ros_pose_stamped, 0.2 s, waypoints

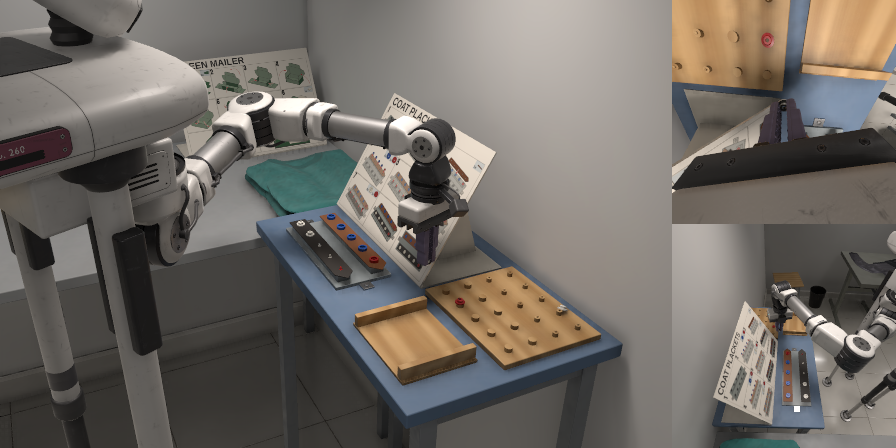R 670 -213 85, 0 -1 -100, -100 5 0, 10. Camera -254 -898 741, 63 63 -46, 70 -71 -1
pose: {position: {x: 0.6700, y: -0.2130, z: 0.0846}, orientation: {x: 0.689, y: -0.725, z: 0.005, w: 0.004}}
gripper: {position: 0.0095}

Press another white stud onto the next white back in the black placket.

pose: {position: {x: 0.6611, y: -0.1556, z: 0.0836}, orientation: {x: 0.683, y: -0.730, z: 0.003, w: 0.005}}
gripper: {position: 0.0005}
